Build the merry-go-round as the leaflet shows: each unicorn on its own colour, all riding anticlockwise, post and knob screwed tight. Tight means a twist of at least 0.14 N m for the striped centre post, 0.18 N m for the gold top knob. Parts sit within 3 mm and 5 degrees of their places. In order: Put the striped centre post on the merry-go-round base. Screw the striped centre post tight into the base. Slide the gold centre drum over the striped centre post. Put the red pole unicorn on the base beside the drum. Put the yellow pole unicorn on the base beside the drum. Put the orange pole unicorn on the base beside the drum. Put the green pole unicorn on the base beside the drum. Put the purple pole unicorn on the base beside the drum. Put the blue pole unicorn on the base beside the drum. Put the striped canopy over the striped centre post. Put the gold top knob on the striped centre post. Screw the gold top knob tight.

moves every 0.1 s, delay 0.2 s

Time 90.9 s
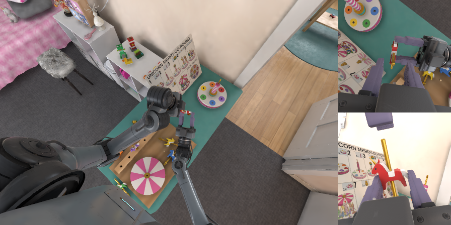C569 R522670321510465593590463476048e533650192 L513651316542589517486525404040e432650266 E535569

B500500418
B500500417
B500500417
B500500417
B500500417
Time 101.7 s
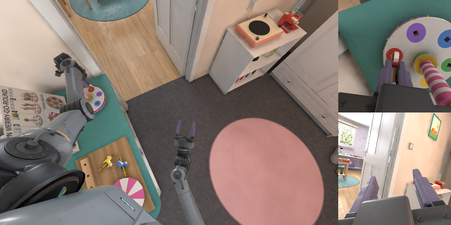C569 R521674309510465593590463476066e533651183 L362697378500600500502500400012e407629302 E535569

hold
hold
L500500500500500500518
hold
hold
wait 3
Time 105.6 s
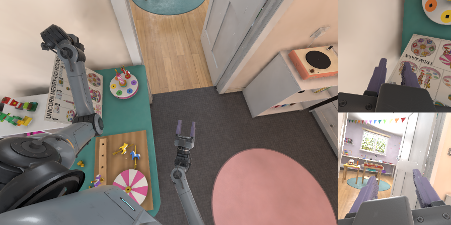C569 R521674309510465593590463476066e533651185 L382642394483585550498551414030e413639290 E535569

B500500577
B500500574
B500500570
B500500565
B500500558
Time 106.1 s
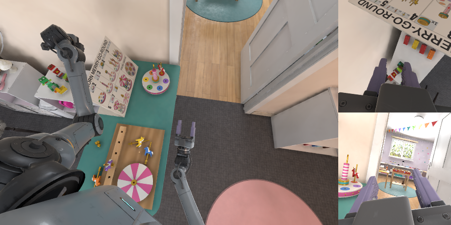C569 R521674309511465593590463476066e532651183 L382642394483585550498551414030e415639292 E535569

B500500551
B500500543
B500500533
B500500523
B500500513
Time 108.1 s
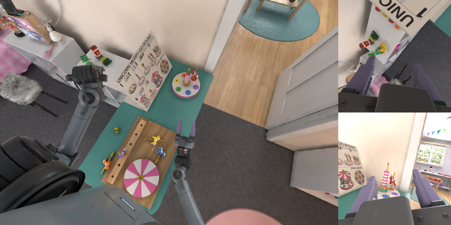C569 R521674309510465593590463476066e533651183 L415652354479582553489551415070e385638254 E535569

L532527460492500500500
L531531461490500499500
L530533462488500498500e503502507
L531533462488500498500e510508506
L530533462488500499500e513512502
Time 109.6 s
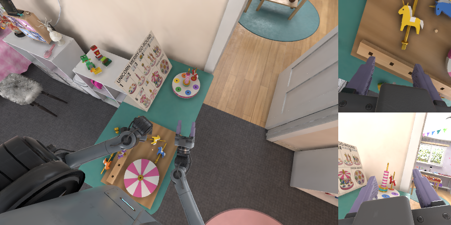C569 R521674309510465593590463476066e532651183 L463698295484599505490504401070e392642252 E535569

hold
hold
L498505500500500499460
L497511500499500499460
L495520498499500498460
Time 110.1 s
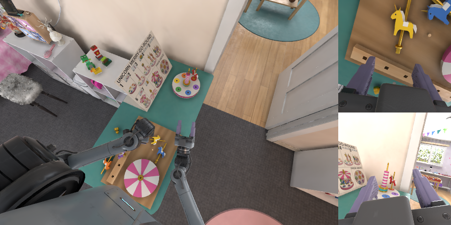C569 R521674309510465593590463476066e533651183 L463698294484599504490503401070e393642250 E535569

L495526498499500497500
L494527498499500497500
L495525499499500498467
L496521499
L498516500
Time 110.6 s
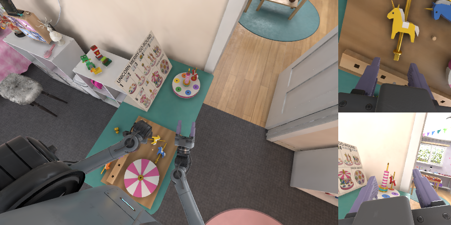C569 R521674309510465593590463476066e533651183 L460711293488599502490501400039e398644237 E535569

L498510501
L499506500
L500503500
hold
hold
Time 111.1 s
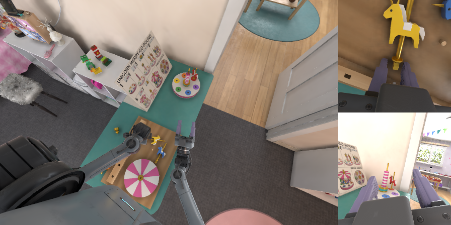C569 R521674309510465593590463476066e533651183 L459717293488599502490501400027e401644234 E535569

L500500500500500500473
hold
hold
hold
hold
hold
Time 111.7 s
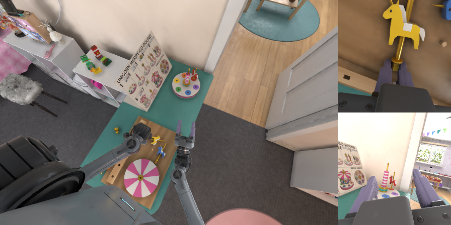C569 R521674309510465593590463476066e533651183 L459717293488599502490501400009e401644234 E535569

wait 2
R501501494498497501474 L500494500
R502503486496492501500 L501487499500500499500
R504507475494486502500 L506479498501501498500
R505509466491482504500 L512473498503503495500
R505508460488479505500 L525470500506507490500
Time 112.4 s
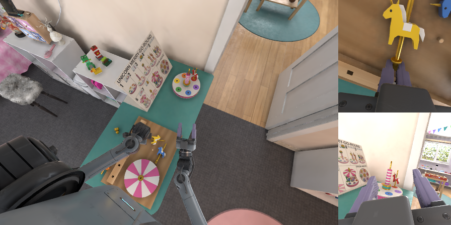C569 R522676301497472596593464493050e542651175 L461710293491600503489502401009e398643235 E535569

R505506458486478507500 L538470498509510485500
R509499460483480511500 L548470497511512481500
R509492462480481515500 L551470498514514479500e513497467
R510487463478483517500 L549472499516514479500
R511484464476486518500 L543475500518513480500
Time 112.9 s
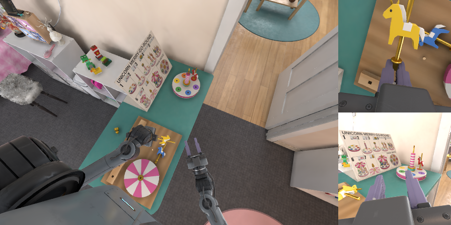C569 R526676282467496594593485533040e571637154 L481695292520596519474524407009e399642226 E535569

R511483465474488518500 L536478500520511481500
R510484468475490516500 L532481500521511482500
R508488476481493512500 L529482500522510482500
R505493485488496507500 L528482500522509483500
R502496493494498504500 L525483499522508484500
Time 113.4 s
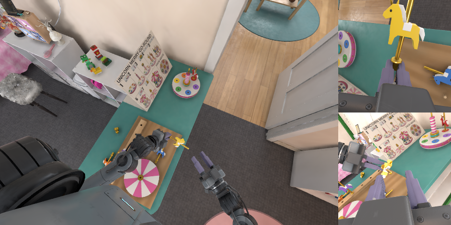C569 R532668264446522581583531547040e591616143 L501683292557570543472566430009e398636215 E535569

L523484499521507485500
R500500501500500500500 L517488499517505489500
L511492499511503493500
L505497499505501497500
hold
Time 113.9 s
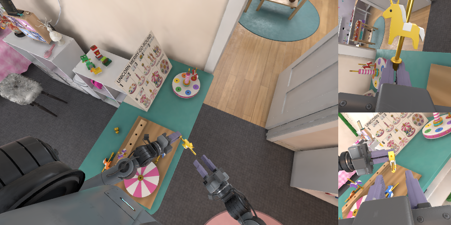C569 R532667262444525579581536546040e593613143 L512675292575539554483590459009e395636217 E535569

hold
hold
B500500502
B500500506
B500500513
B500500520
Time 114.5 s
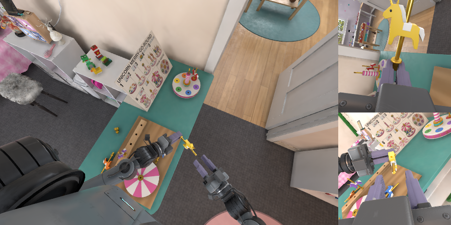C569 R532667262444525579581536546040e593613143 L512675292575538554483590460009e395636217 E535569

B500500526
B500500532
B500500539
B500500545
B500500551
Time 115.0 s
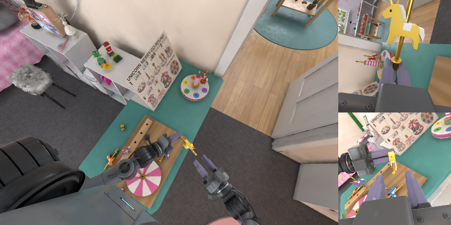C569 R532667262444525579581536546040e591613141 L512675292575538554483590460009e395636219 E535569

B500500556
B500500561
B500500565
B500500569
B500500573
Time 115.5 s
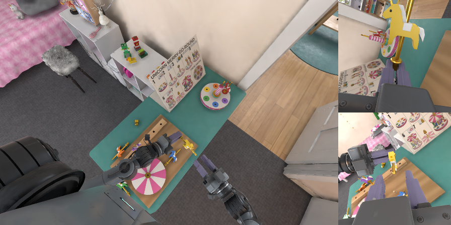C569 R532667262444525579581536546040e592613143 L512675292575538554483590460009e395636217 E535569

B500500576
B500500578
B500500580
B500500582
B500500583
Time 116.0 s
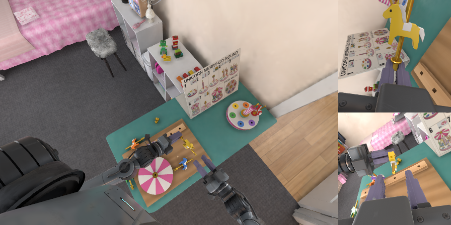C569 R532667262444525579581536546040e590613139 L512675292575538554483590460009e395636220 E535569

B500500584
B500500583
B500500582
B500500581
B500500580
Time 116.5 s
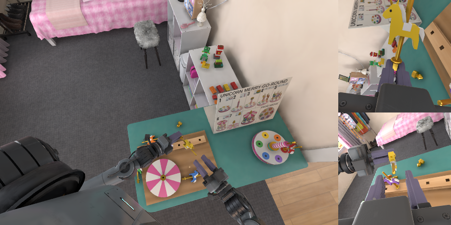C569 R532667262444525579581536546040e590613139 L512675292575538554483590460009e395636220 E535569

B500500578
B500500575
B500500571
B500500567
B500500563
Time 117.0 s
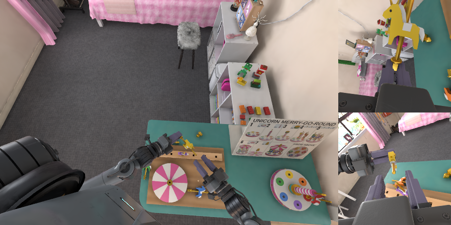C569 R532667262444525579581536546040e592613143 L512675292575538554483590460009e395636217 E535569

B500500558
B500500552
B500500547
B500500542
B500500536
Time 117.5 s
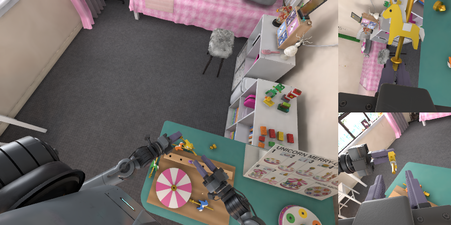C569 R532667262444525579581536546040e593613143 L512675292575538554483590460009e395636217 E535569

B500500530
B500500523
B500500516
B500500509
hold
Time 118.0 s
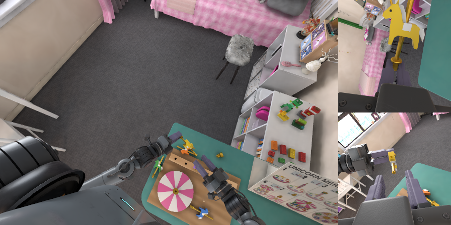C569 R532667262444525579581536546040e593613143 L512675292575538554483590460009e395636217 E535569

hold
hold
E488500
E462500
E429500
E400500
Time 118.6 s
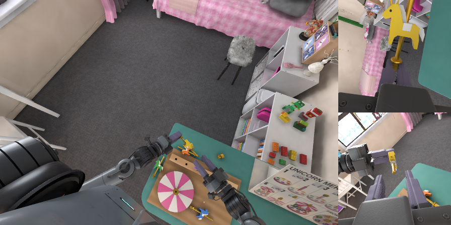C569 R532667263442525577580536548040e595613145 L511675292573538556484590460009e395636215 E534569

E385500
E387500
E407500
E441500
hold
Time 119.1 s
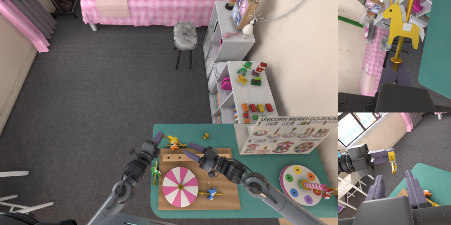C569 R515667276410525537544536583040e630613208 L482675291534538586507590457009e423636165 E503569

hold
hold
hold
hold
hold
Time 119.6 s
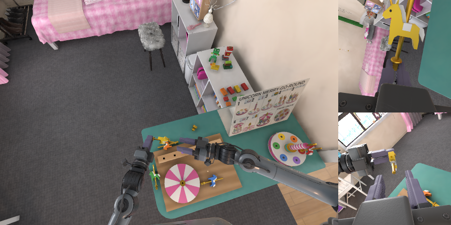C569 R509667278406525523531536588040e633613228 L475675288521538590514590459009e435636155 E494569

R495501501
R489503502
R481505504500499501500
R474507506500498501500
R471507507500498501500
R472507507
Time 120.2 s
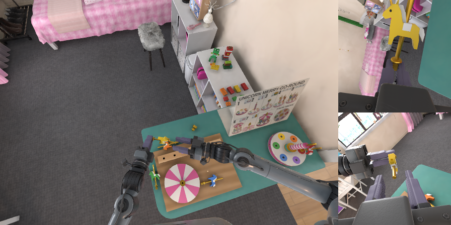C569 R501669280405524521529536589040e627620230 L475675288521538590514590459009e435636155 E494569

R479505505499499500500
R487503502
R495502501
hold
R500500500
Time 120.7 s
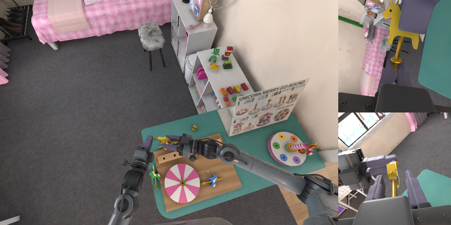C569 R492672282405523520527537589040e619628233 L475675288521538590514590459009e435636155 E494569

R500500501500500500460
hold
R500500500
hold
hold
hold
